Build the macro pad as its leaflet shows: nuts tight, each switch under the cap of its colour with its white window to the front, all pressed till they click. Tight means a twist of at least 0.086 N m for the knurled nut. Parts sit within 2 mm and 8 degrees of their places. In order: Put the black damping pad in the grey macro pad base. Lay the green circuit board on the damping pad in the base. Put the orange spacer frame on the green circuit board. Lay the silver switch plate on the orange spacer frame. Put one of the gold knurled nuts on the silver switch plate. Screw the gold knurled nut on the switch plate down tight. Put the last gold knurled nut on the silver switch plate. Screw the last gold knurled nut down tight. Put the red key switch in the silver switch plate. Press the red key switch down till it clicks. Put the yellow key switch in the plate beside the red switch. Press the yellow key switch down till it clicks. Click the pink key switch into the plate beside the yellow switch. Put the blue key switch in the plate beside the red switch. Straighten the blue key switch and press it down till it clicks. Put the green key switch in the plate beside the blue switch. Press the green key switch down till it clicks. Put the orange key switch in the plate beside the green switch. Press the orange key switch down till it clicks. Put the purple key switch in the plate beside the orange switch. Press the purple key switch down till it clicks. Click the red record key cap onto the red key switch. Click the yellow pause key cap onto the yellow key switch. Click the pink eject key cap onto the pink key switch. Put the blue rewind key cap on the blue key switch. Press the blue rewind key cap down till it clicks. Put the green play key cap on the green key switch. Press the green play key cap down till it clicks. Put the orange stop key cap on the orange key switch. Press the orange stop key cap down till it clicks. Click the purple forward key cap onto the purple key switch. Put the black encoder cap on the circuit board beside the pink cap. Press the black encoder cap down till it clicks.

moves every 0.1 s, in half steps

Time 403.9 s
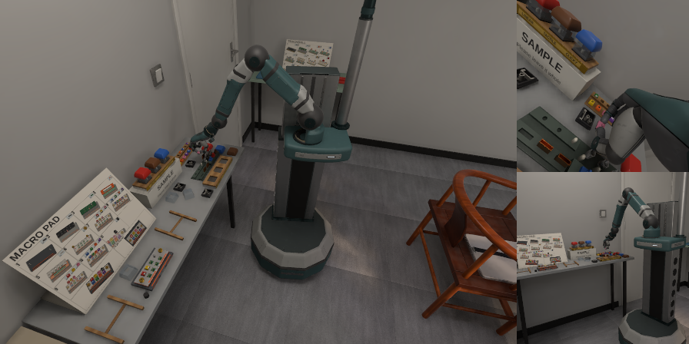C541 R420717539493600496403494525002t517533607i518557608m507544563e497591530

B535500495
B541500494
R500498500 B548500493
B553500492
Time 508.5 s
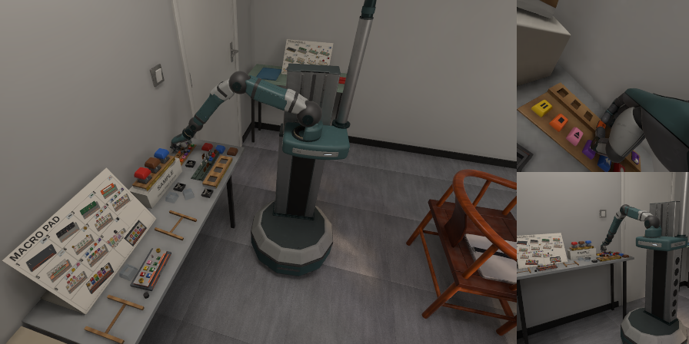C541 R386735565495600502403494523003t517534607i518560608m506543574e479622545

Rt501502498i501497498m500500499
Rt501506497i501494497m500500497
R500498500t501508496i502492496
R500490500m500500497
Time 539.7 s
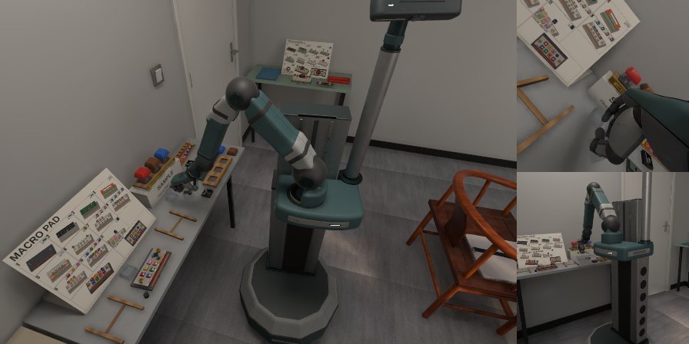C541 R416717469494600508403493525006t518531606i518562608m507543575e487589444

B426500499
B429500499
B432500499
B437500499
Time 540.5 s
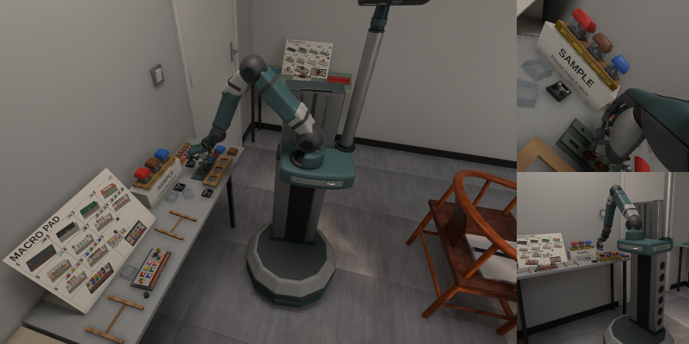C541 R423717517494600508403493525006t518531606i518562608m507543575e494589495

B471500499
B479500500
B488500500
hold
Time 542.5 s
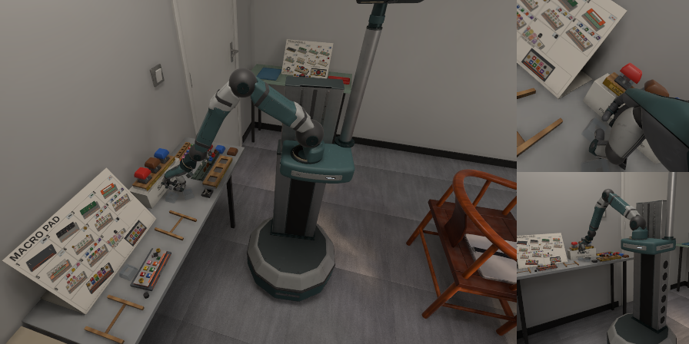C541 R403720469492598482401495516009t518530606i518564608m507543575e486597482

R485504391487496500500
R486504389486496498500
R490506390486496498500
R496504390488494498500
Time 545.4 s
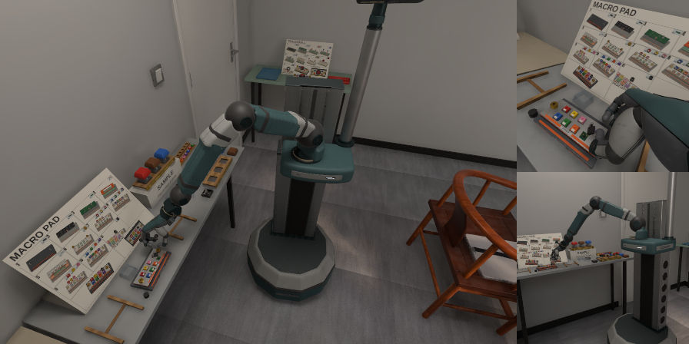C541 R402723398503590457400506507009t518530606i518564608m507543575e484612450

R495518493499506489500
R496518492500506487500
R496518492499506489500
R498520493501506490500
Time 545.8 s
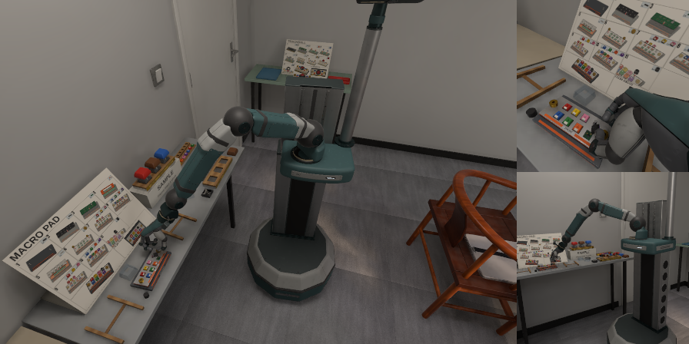C541 R402727396509590456402515512009t518530606i518564608m507543575e483616449

R498518496
R499516494
R499512494500500500500
R500510497
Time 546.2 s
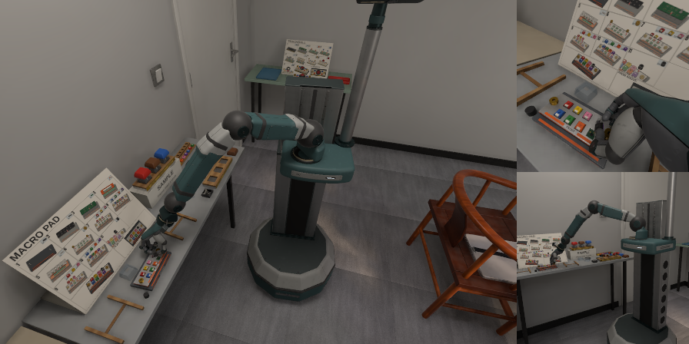C541 R402730395510589456402517513009t518530606i518564608m507543575e482619448

R500508500
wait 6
R501500498
R501502498
hold
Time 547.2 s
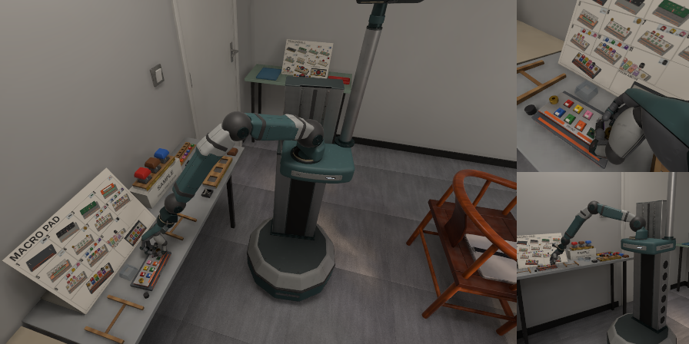C541 R402731395510589456402517513009t518530606i518564608m507543575e482620448

hold
hold
Rt500505500i500495500
hold
Ri500495500
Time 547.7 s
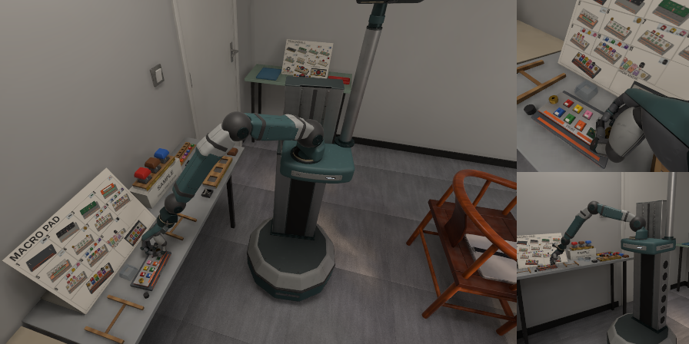C541 R402731395510589456402517513004t518533607i518561608m507543575e482620448

Rt500501500
Rt500499499i500498499m500500499
Rt500500498i500498498m500500497
Rt501502498i501496498
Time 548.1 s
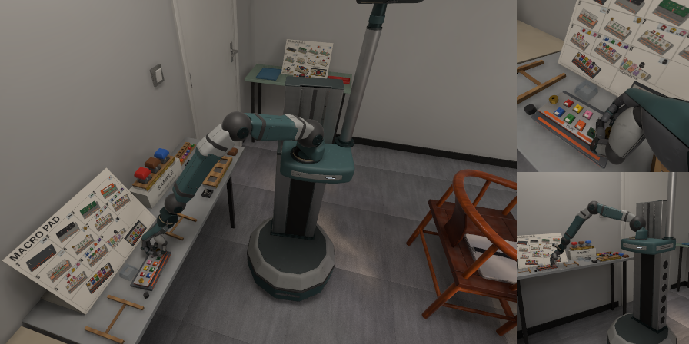C541 R402731395510589456402517513004t517532606i518560607m507543573e482620448

Rm500500497
Rt500502500i500498500m500500497
Rm500500497
hold
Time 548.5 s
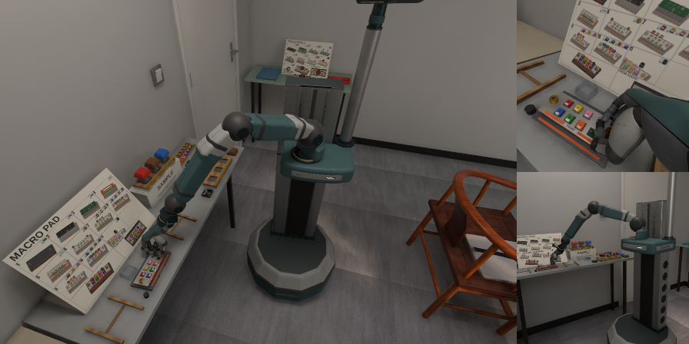C541 R402731395510589456402517513004t518533606i518560608m507543569e482620448

hold
hold
hold
R500494500
R502486501
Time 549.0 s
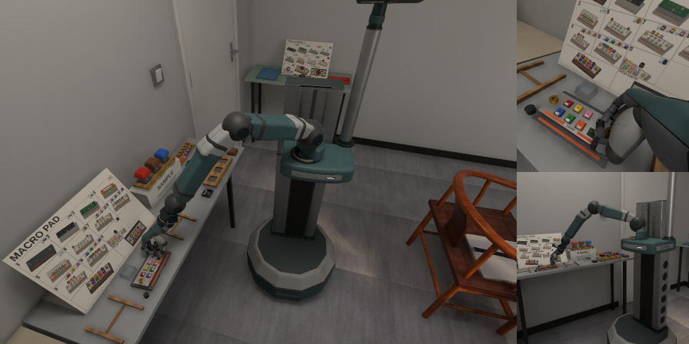C541 R402731395510589456402517513004t518533606i518560608m507543569e482620448

R502476501
R502468501
R500464500
R500466500
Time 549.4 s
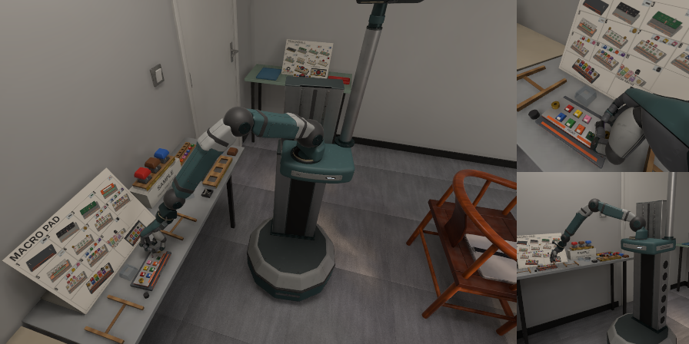C541 R402726395510589456402517513004t518533606i518560608m507543569e483615449

R500480500
R500492500
hold
hold
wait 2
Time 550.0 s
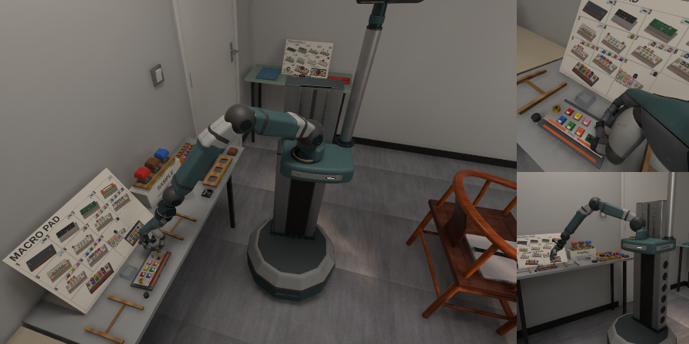C541 R402722395510589456402517513004t518533606i518560608m507543569e484614449

hold
R499480507500498503500
R500464521503496505500
R502468551507490514500
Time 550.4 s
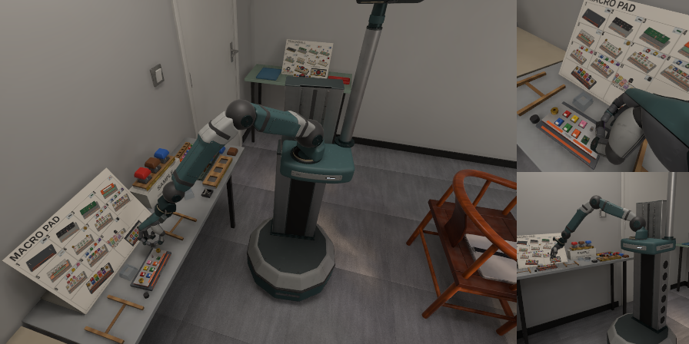C541 R402719397509590457402515512004t518533606i518560608m507543569e485610451

R503486581513484522500
R504498598518480525500
R505500603519480527500
R505500603522482526500
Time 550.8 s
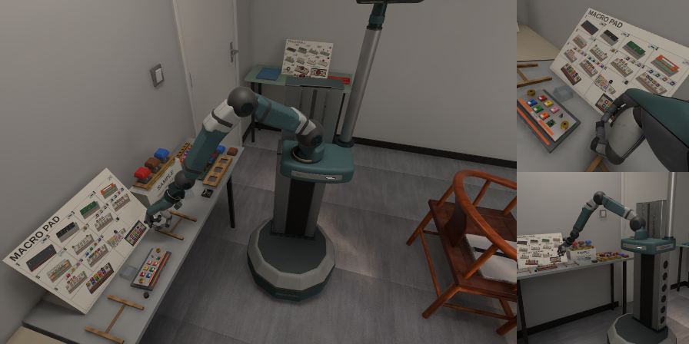C541 R402717416498595468400497500004t518533606i518560608m507543569e486603459

R502498603525484526500m500501499
R504498605525484526500
R503500602526486525500
R505500600529488524500
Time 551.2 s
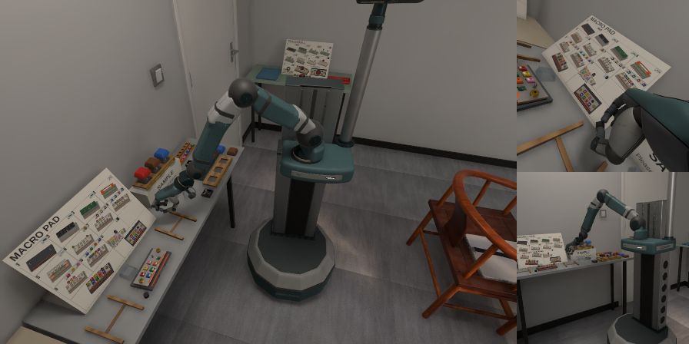C541 R402717440480597486404478485004t518533606i518560608m507544568e486599467

R505500600529488524500
R510500597530490523500
R513500594530490523500
R516498589532492521500
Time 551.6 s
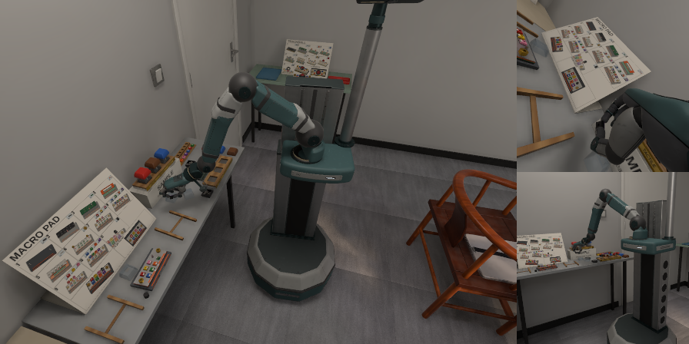C541 R404716460464593505410467472004t518533606i518560608m507544568e486597474

R519498586533492520500t501502499
R524500583534492518500
R528500578534494518500
R532500577534494518500i500497499m500500499
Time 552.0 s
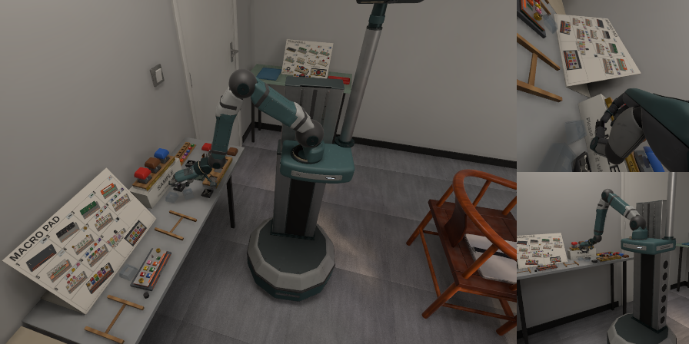C541 R409716477451584524417463459004t518533606i518560608m507544568e486597481

R535500574536496517500t500503498i501497498m500500498
R536500572537496515500
R539500569537496515500t500504498i501496498m500500497
R539500569537498515500
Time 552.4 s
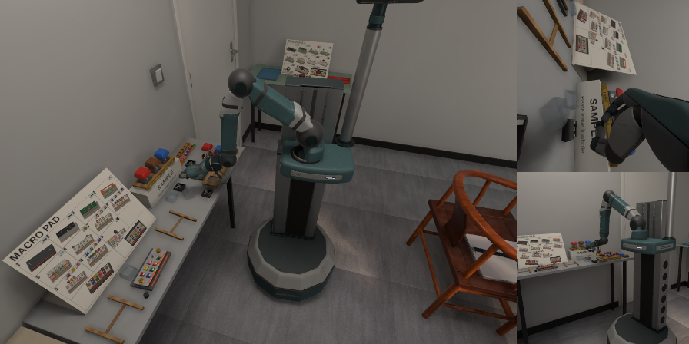C541 R416715492441569543422466447004t518533606i519559607m507544565e484598486

R539502569538500514500m500501498
R537500568538502511500m500501498
R537500568538502511500
R537500568538504511500
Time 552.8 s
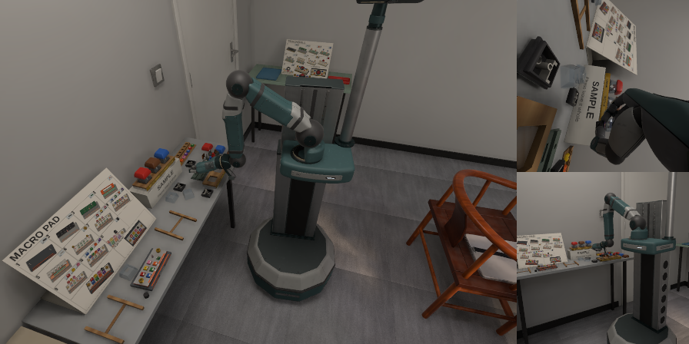C541 R424714506437550559424475440004t518533606i519559608m507545563e482602493

R537502565538506511500
R534502562538506508500
R532502558536506507500
R526500547527506505500t500503499
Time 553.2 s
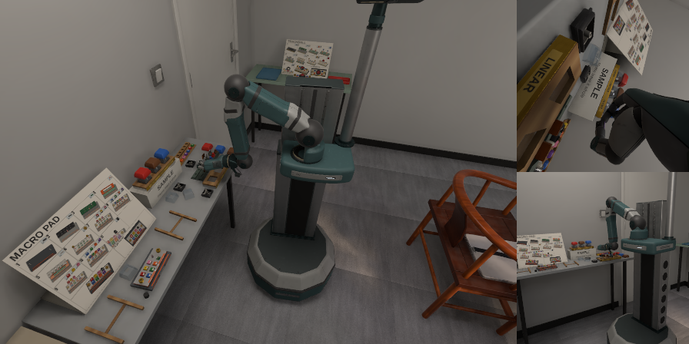C541 R430714518437529572423487438004t518533606i519559608m507545563e479609500

R519500534517506504500i500497499m500499501
R509500518509502502500t500501500i500498500m500499503
R504500508504502501500m500499504
hold
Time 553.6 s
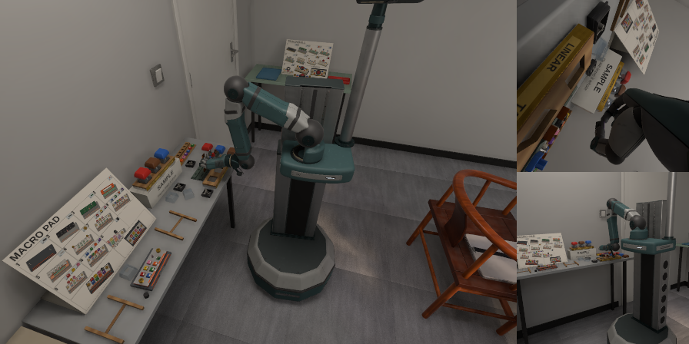C541 R432713521438524575422489439004t518533606i518560608m507544565e478611503

Rt500502499m500500502
hold
hold
B500500504
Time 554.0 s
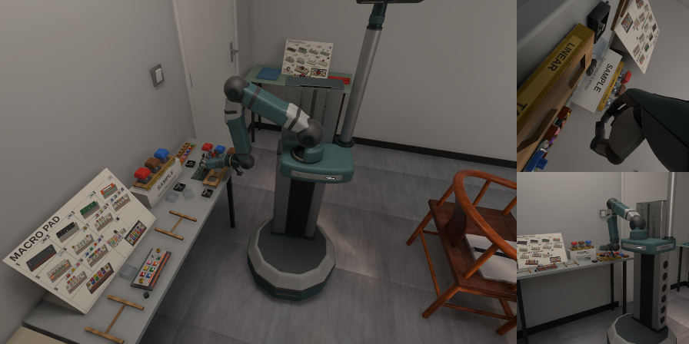C541 R432713522438524575422489439004t518533606i518560608m507544567e478611503

B500500516
B500500534
R500500497 B500500551
B500500563
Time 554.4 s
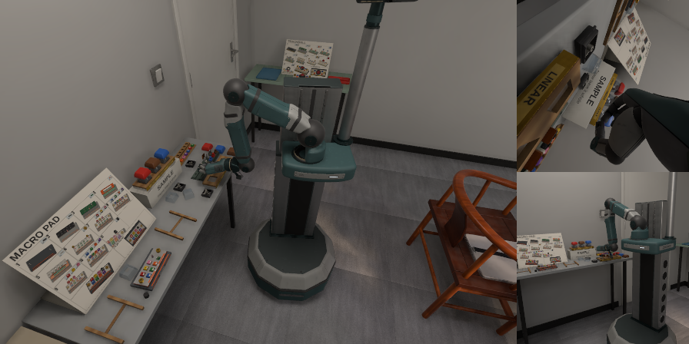C541 R431713508431524568429489431004t518533606i518560608m507544567e478611497

R500500497500500500500 B500500569
B500500570
B500500563
B500500552
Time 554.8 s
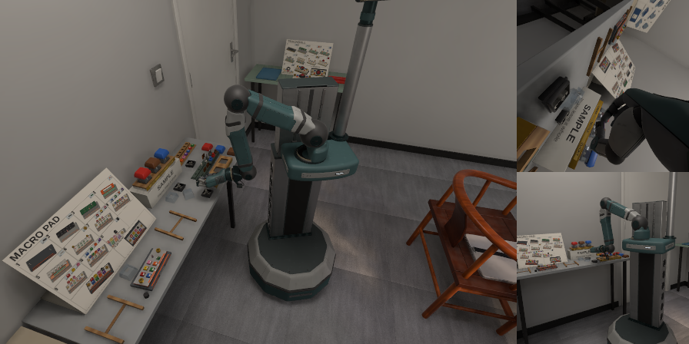C541 R431713485419524553443489418004t518533606i518560608m507544567e480611482

B500500536
R500500500 B500500518
B503500501
R500500503 B509500488
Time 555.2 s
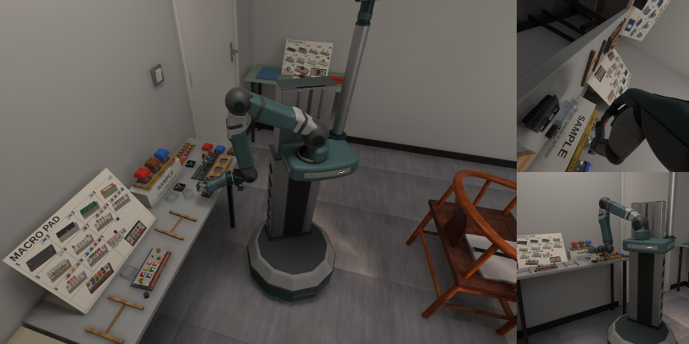C541 R432713479417524550447489416004t518533606i518560608m507544567e482611477

B518500478
B527499469
B535499460
R500500500 B542498452
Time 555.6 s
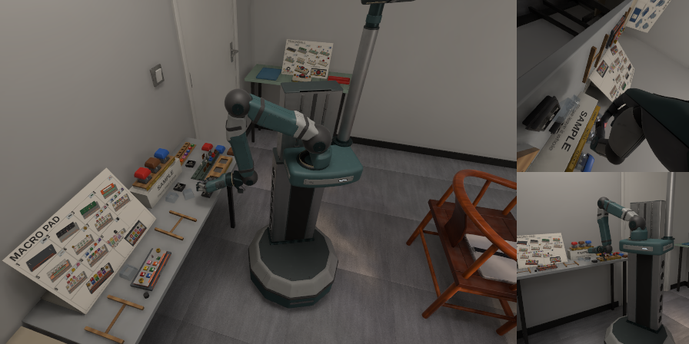C541 R433713479422524558439489422004t518533606i518560608m507544567e482611473

B549498445
B555497438
R500500500 B561496432
B566496426
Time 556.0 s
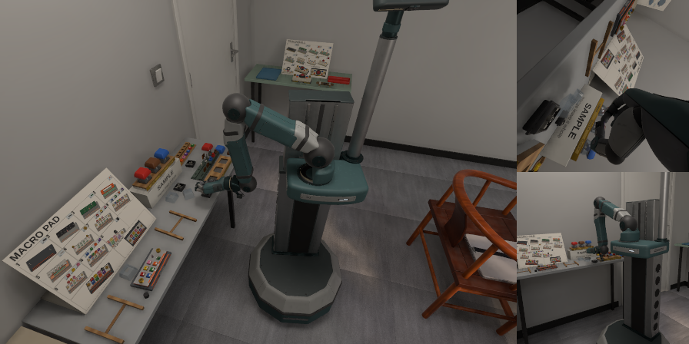C541 R433713479434524571425489434004t518533606i518560608m507544567e480611464

R499500502 B570495423
B572495419
R499500502500500500500 B574494416
B574494417
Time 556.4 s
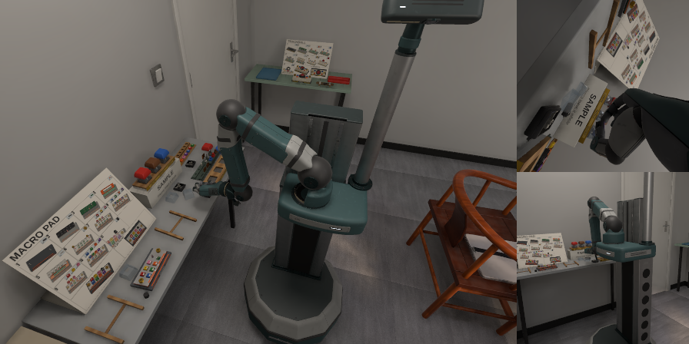C541 R434713478453524585412489454004t518533606i518560608m507544567e477611453

B575494416
R500500500 B573494419
B572494420
B569495425
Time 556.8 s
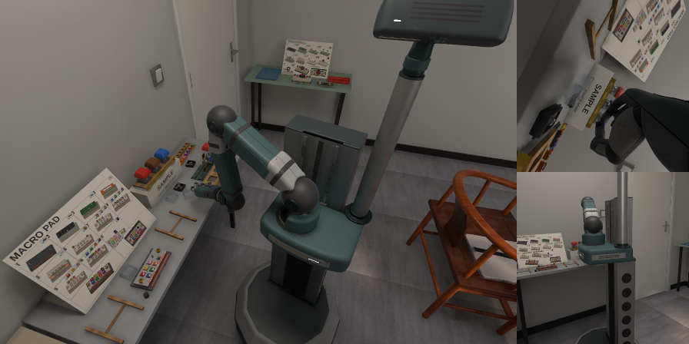C541 R435713477474524594403489476004t518533606i518560608m507544567e470611442

B565495430
B559496434
B553496440
R500500500 B547497448
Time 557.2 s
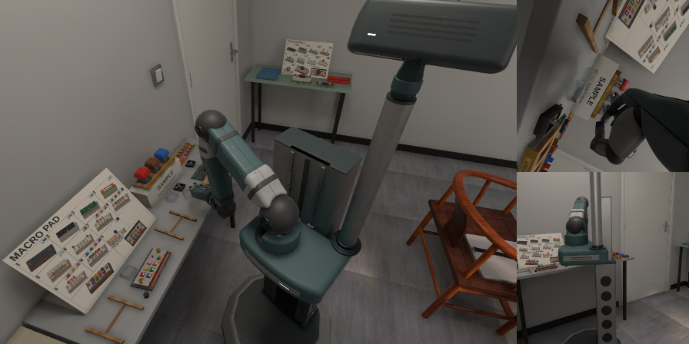C541 R435713476492524597401489495004t518533606i518560608m507544567e463611435

B541497455
B533498465
B525498474
R500500500 B517499484
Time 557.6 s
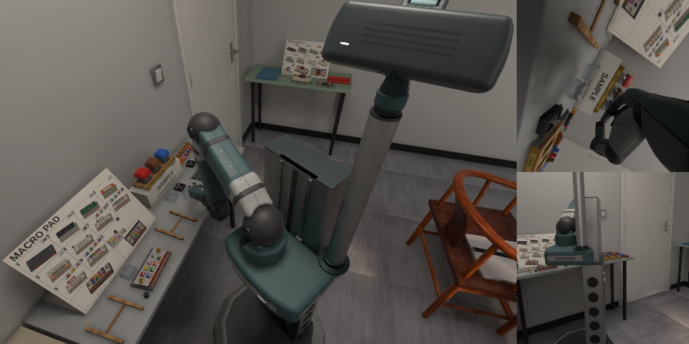C541 R435713475501524597401489504004t518533606i518560608m507544567e458611431

R498500499 B509499492
hold
hold
hold
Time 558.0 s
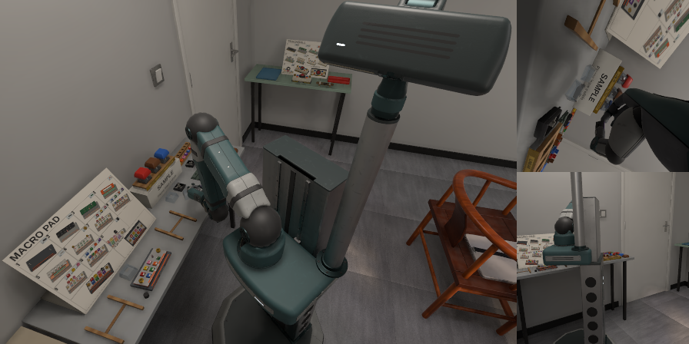C541 R434713474502524597401489505004t518533606i518560608m507544567e457611430

hold
hold
Ri501497498m500500501
hold
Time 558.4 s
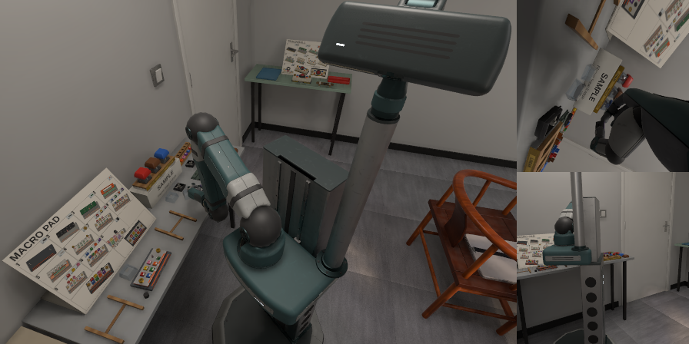C541 R434713474502524597401489505004t518533606i518560608m507544567e457611430

hold
R500520497 B500500500
R499542492500498500500
R498558490
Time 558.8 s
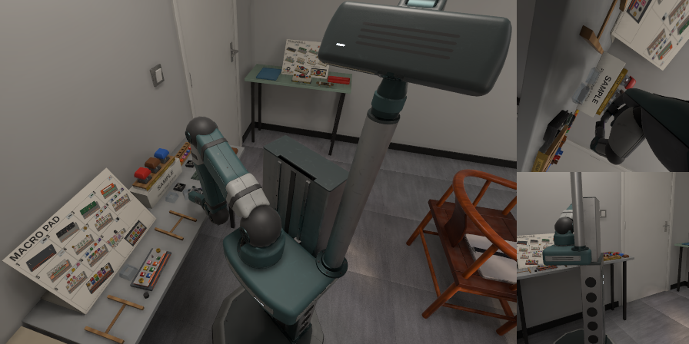C541 R434719473502524597401489504004t518533606i519559608m507544568e455616432

R498560493
R500554497
R500544497
R500526497
